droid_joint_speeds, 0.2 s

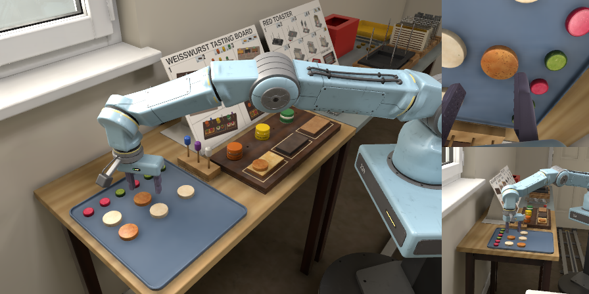R joints -5 75 -14 38 -9 82 76, 776 12 52, 0 0 -100, 97 -23 0, 56. Torso joints 504. Camera 586 703 647, -3 -82 -57, -100 3 0

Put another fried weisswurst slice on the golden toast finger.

[0.05, 0.31, -0.02, -0.60, -0.09, 0.38, -0.07, 0.22, 0.001]
